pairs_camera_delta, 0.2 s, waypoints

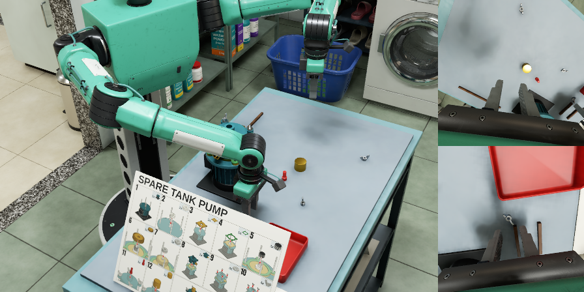R 86 177 1472, 2 79 61, -50 54 -68, 32. L 283 -165 1599, 4 79 62, -16 61 -77, 30. Base. Camera 1123, -4 -79 -61

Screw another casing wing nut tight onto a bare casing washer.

R: position x=+0 y=+6 z=+4 rotation rx=+0.0 ry=+0.3 rz=-0.4 | L: position x=+0 y=+0 z=+0 | base forward=+0 left=+0 turn_left=+0.0
